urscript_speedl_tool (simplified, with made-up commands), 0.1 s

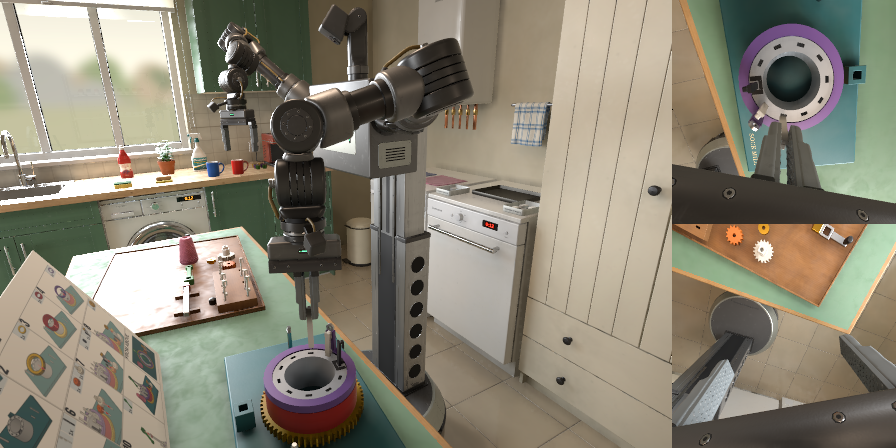R -323 136 1294, 0 100 0, -87 0 50, 110. L -57 322 548, 0 99 -11, -100 0 -4, 8. Base. Camera 482, -1 31 95, 100 4 0

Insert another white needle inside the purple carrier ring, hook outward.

right: speedl(in_tool([0.000, 0.000, 0.000, 0.00, 0.00, 0.00]), a=5)
right: rq_move(0)
left: speedl(in_tool([-0.003, 0.010, 0.018, 0.00, 0.00, 0.00]), a=5)
left: rq_move(255)
set_base([0.000, 0.000, 0.00])
